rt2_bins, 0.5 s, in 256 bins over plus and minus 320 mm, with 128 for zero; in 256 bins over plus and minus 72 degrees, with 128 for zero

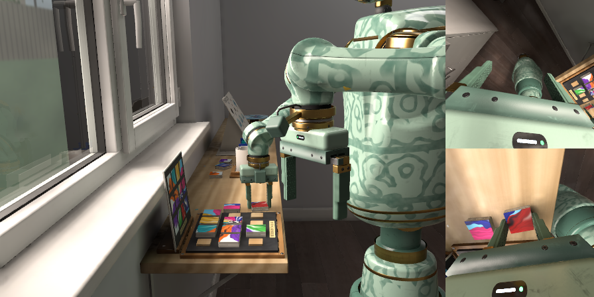R 360 -234 17, 1 1 -100, -99 -15 -1, 49. L 259 437 240, 0 0 -100, 57 -82 0, 110. Base. Camera 329 1181 480, 9 -98 -20, -100 -9 -4

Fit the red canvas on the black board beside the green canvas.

0 128 128 133 128 128 128 163 128 128 128 128 128 128 0 128 128 128
